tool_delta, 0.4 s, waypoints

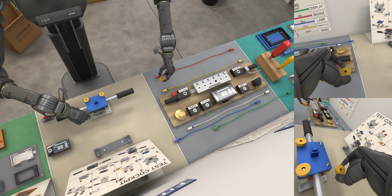R -218 886 279, 9 97 23, 91 1 -41, 11, tips 12 23 104, 12 56 105, 5 37 56, -9 35 50, -18 34 45. L 166 895 505, -37 87 -34, -68 0 73, 11, tips 13 -22 104, 13 -56 105, 5 -37 55, -8 -35 49, -18 -34 45. Base. Camera 1015, 8 92 39, 100 -9 0

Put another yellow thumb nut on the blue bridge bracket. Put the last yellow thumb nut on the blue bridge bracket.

R537501496505501483489t501511498i502489497m500500499r500501499l500501499 L610528523490501518489t501489498i501511498m500500501r500500499l501500500 B500500500
